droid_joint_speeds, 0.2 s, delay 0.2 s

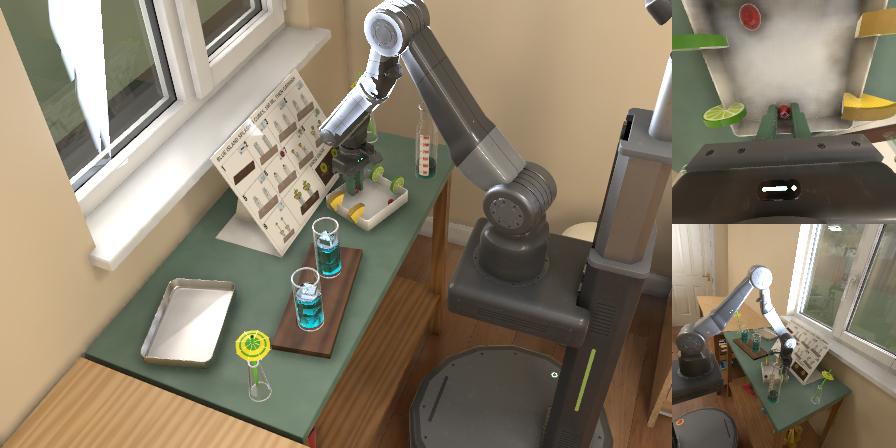R joints 13 50 93 0 37 8, 512 -167 21, 0 0 -100, 34 94 0, 20. Torso joints 469. Base. Camera -104 1158 1220, 34 -66 -67, -91 -41 -6

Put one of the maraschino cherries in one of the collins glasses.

[-0.01, -0.21, 0.00, 0.00, 0.21, 0.01, 0.84, 0.000, 0.000, 0.000, 0.00]
